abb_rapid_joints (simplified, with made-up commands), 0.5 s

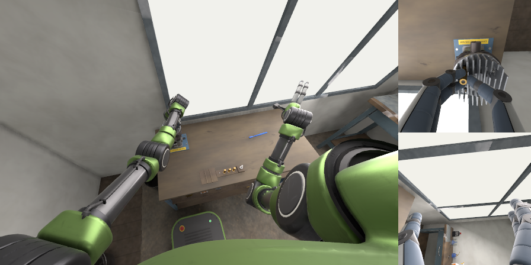R joints 40 10 121 0 -81 0, 548 -615 535, 77 -64 0, 0 0 100, 126, tips 0 -87 139, 12 86 140, -12 85 140. L joints -24 48 39 -37 -93 -71, 707 15 274, 11 -6 -99, 13 99 -5, 0, tips 0 11 145, 12 -7 146, -12 -6 146. Torso joints 834. Base. Camera 106 -18 1028, 56 -12 -82, -22 -98 0
T_ROB_R: MoveAbsJ [40.5,9.6,121.2,0.5,-80.6,-0.4], v10, fine, tool0;
T_ROB_R: g_MoveTo 126.1;
T_ROB_R: Set_thumb [0.0,-86.9,138.9];
T_ROB_R: Set_index [11.5,85.6,139.6];
T_ROB_R: Set_middle [-11.5,85.4,139.9];
T_ROB_L: MoveAbsJ [-23.7,48.1,39.5,-37.2,-92.8,-71.3], v10, fine, tool0;
T_ROB_L: g_MoveTo 0.0;
T_ROB_L: Set_thumb [0.0,11.0,145.1];
T_ROB_L: Set_index [11.5,-6.6,146.4];
T_ROB_L: Set_middle [-11.5,-5.5,145.7];
Set_torso [833.8];
Set_base [0.0,0.0,0.0];

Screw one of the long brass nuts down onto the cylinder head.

T_ROB_R: MoveAbsJ [40.5,9.5,121.3,0.5,-80.5,-0.5], v10, fine, tool0;
T_ROB_R: g_MoveTo 125.6;
T_ROB_R: Set_thumb [0.0,-86.8,139.0];
T_ROB_R: Set_index [11.5,86.6,138.8];
T_ROB_R: Set_middle [-11.5,85.5,139.3];
T_ROB_L: MoveAbsJ [-21.6,37.9,58.3,-24.1,-65.5,-140.4], v200, fine, tool0;
T_ROB_L: Set_thumb [0.0,-1.1,139.8];
T_ROB_L: Set_index [11.5,5.0,140.9];
T_ROB_L: Set_middle [-11.5,0.5,142.7];
